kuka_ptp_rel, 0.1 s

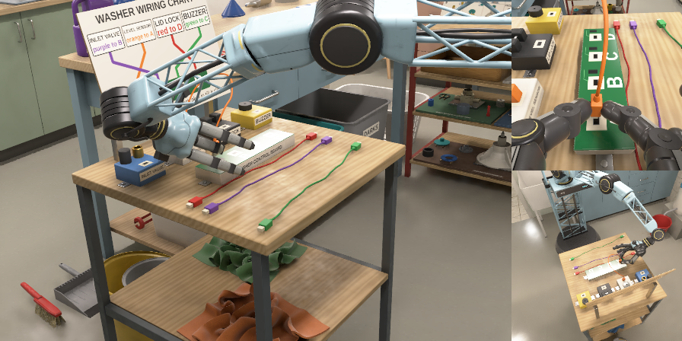R joints -27 82 -16 36 145 -91 37, 908 113 81, -5 -84 -53, -99 11 -7, 9, tips 0 -18 176, 30 99 174, 0 14 178, -30 99 174. Torso joints 575. Base. Camera 40 1140 619, 53 -74 -41, -82 -57 -5

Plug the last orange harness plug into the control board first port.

PTP_REL {A1 0.39, A2 0.63, A3 0.51, A4 -1.13, A5 0.03, A6 -0.66, A7 -1.89}
GRIP(0.0)
